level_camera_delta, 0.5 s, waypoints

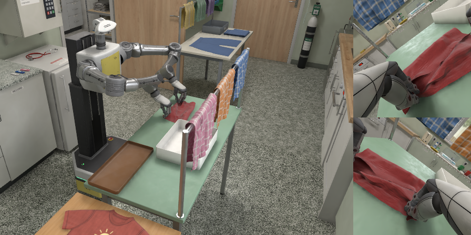R -32 1011 1725, 3 100 1, 92 -3 -39, 0, tips 18 49 134, 28 52 135, 6 48 134, -11 52 132. L 61 1010 1917, 1 100 -3, -92 2 39, 0, tips 16 -36 135, 26 -50 134, 5 -52 136, -11 -52 132. Base. Camera 1847, 2 51 86, 100 -4 0

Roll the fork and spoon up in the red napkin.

R504502498500500500500t503525488i492484494m499495497 L504504498500500500501t504465486i495513494m500510495r500500500 B500500500
